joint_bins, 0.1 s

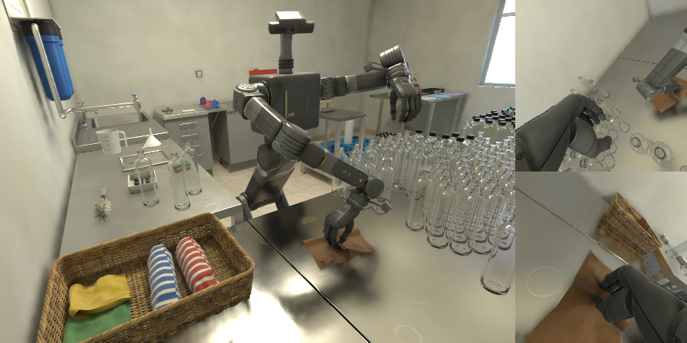R joints 74 10 -115 64 77 -96 166, 457 -160 14, -2 -4 -100, -26 -97 4, 0, tips 16 45 120, 21 60 124, 4 59 124, -13 57 122, -27 59 109. L joints 100 53 -76 120 81 -78 44, 429 149 393, 0 0 -100, -90 43 0, 31, tips 15 -24 124, 21 -70 125, 4 -70 125, -12 -70 122, -28 -72 109. Torso joints 362. Base. Camera 944 -806 604, -77 52 -38, 57 82 -4

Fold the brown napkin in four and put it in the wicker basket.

128 128 128 128 128 128 128 0 128 128 128 128 127 128 128 128 128 128 128 128 128 128 128 128 128 128 128 128 128 128 81 128 128 128 128 128 128 128 128 128 128 128 128 128 128 128 128 128 128 128
